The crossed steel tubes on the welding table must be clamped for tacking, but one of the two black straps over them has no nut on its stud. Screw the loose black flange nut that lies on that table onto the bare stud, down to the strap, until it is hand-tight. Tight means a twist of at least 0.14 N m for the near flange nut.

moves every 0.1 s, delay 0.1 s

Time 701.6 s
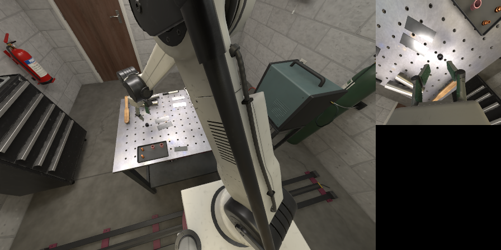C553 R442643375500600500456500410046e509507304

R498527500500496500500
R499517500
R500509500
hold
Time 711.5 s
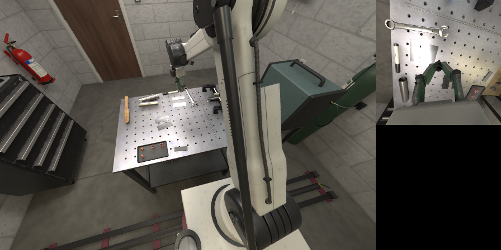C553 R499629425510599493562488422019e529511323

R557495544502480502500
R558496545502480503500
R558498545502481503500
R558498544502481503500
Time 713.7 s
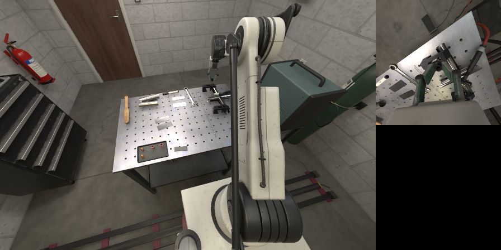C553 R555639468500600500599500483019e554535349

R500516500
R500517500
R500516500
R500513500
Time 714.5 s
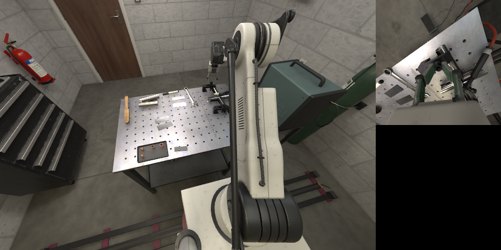C553 R555648468500600500599500483019e554538351

R500501500500543500500
R500501500500560501500
R500501500500568501500
R500501500500570500500
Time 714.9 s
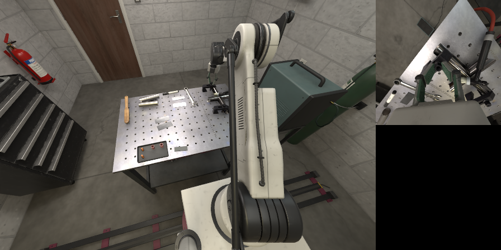C553 R554648468500600500586500449019e554539352

R500501500500571500500
R500501500500571500500
R500501500500571500500
R500501500500571500500
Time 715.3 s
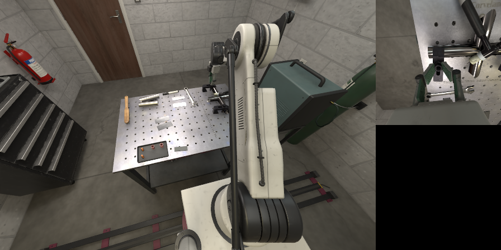C553 R554648468500600500525500403019e554539352

R500501500500571500500
R500501500500571500500
R500501499500571500500
R500501499500571500500
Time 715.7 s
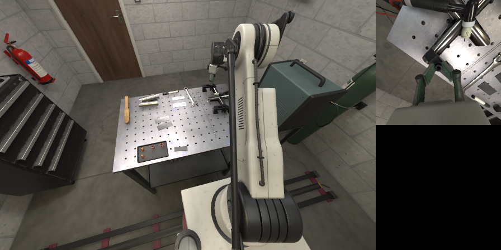C553 R554648468500600500448500414019e554539352

R500501499500571500500
R500501499500571500500
R500501499500571500500
R500501499500571500500
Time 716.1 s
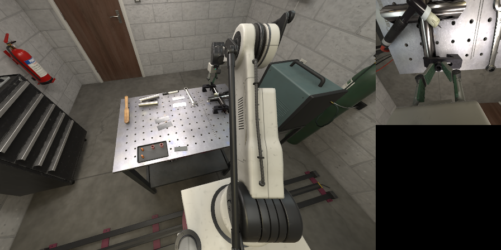C553 R554648468500600500403500477019e554539352

R500501499500571500500
R500501499500571500500
R500501499500571500500
R500501499500571500500
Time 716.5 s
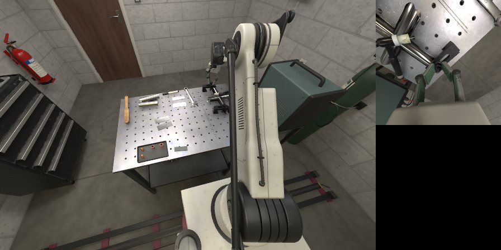C553 R555648468500600500415500553019e554539351

R500501499500571500500
R500501500500571500500
R500501500500571500500
R500501500500571500500
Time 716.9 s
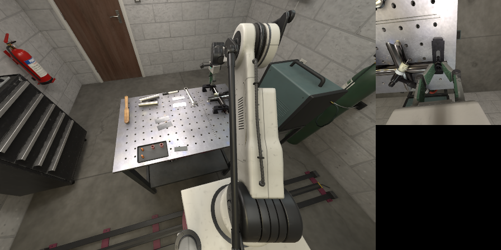C553 R555648468500600500478500598019e554539351

R500501500500571500500
R500501500500571500500
R500501500500571500500
R500501500500571500500
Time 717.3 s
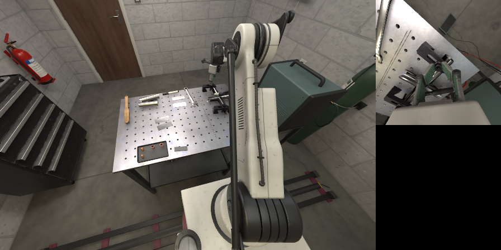C553 R555648468500600500554500584019e554539352

R500501500500568500500
R500501500500549500500
R500501500500528500500
hold
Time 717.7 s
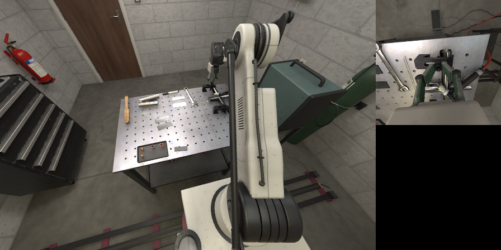C553 R555648468500600500597500526019e554539352

hold
hold
hold
R500501500500500500510
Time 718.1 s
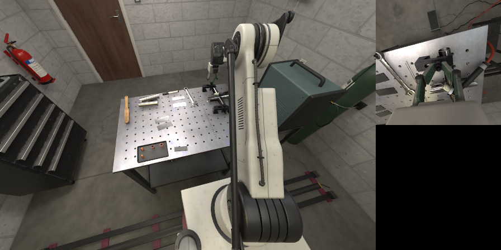C553 R554648468500600500599500516019e554539352

hold
hold
hold
R500500500500488500500
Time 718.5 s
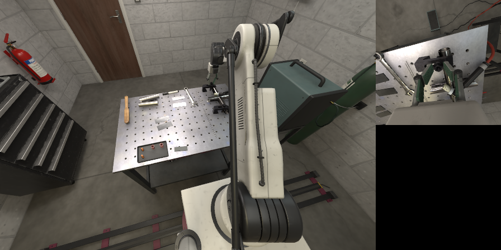C553 R554649468500600500599500516029e554539352

R500500500500466500500
R500500500500446500500
R500499500500434500500
R500499500500430500500
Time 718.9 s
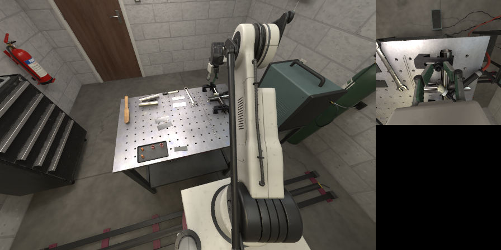C553 R554649468500600500590500543029e554539352

R500500500500428500500
R500500500500428500500
R500500500500428500500
R500500500500428500500
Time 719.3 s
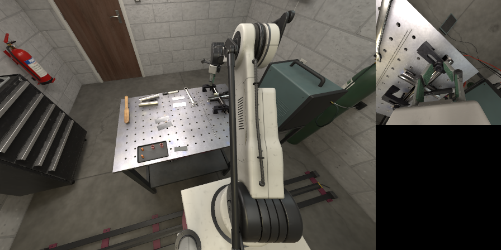C553 R554649468500600500533500594029e554539352

R500500500500428500500
R500500500500428500500
R500500500500428500500
R500500500500428500500
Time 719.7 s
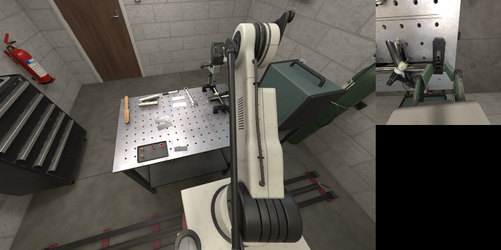C553 R554649468500600501455499589029e554539352

R500500500500428500500
R500500500500428500500
R500500500500428499500
R500500500500428499500
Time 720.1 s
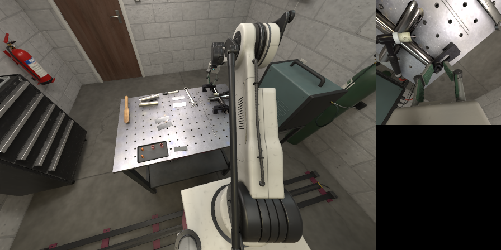C553 R554649468499600500404499529029e554539352

R500500500500428499500
R500499500500428500500
R500499500500428500500
R500500500500428500500
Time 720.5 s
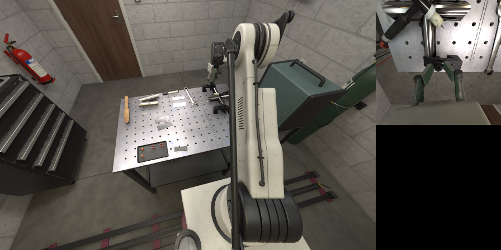C553 R554648468500600500413500452029e554539352

R500500500500428500500
R500500500500428500500
R500500500500427500500
R500500500500427500500
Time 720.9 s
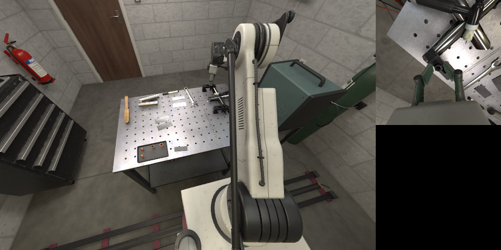C553 R554648468500600500474500403029e554539352

R500500500500428500500
R500500500500440500500
R500500500500462500500
hold
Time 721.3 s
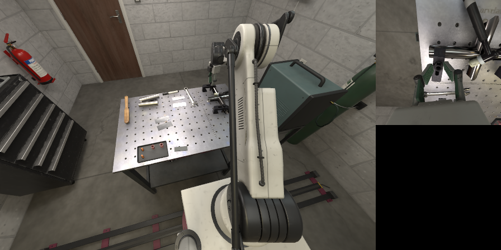C553 R554648468500600500550500414029e554539352

R500500500500494500500
R500500500500498500471
hold
hold
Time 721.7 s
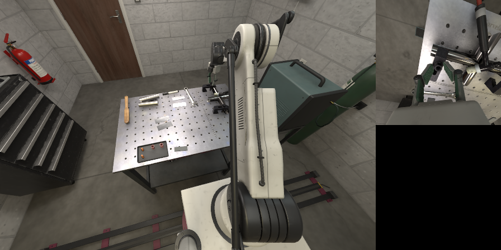C553 R554648468500600500564500423029e554539352

hold
hold
hold
R500500500500512500500
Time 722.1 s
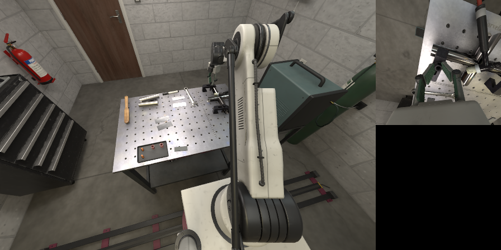C553 R554648468500600500564500423019e554539352

R500500500500534500500
R500500500500554500500
R500500500500566499500
R500500500500570499500
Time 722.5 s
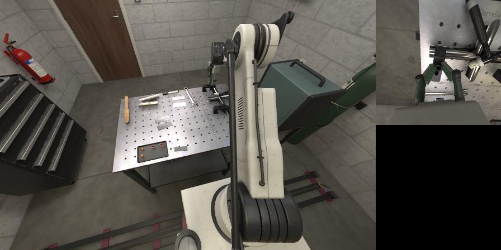C553 R554648468500600500540500408019e554539352

R500500500500572500500
R500500500500572500500
R500500499500572500500
R500500499500572500500
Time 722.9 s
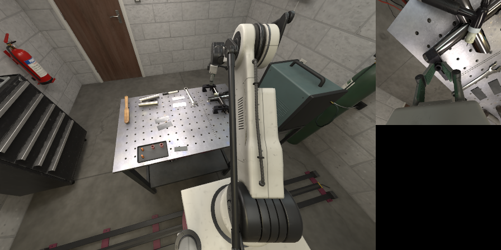C553 R554648468500600500463500407019e554539352

R500500499500572500500
R500500499500572500500
R500500499500572500500
R500500499500572500500
